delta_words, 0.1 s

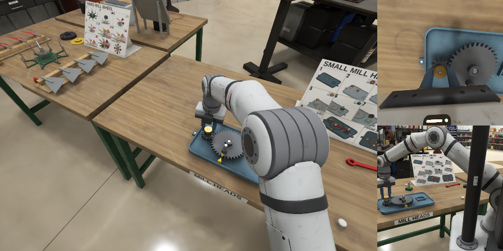R 84 594 504, 0 100 1, 94 0 -34, 32. Base. Head 65 49. Camera 669, 0 75 66, 100 0 0

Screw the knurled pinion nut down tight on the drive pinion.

R right 0 cw 11 close 10 B500500500
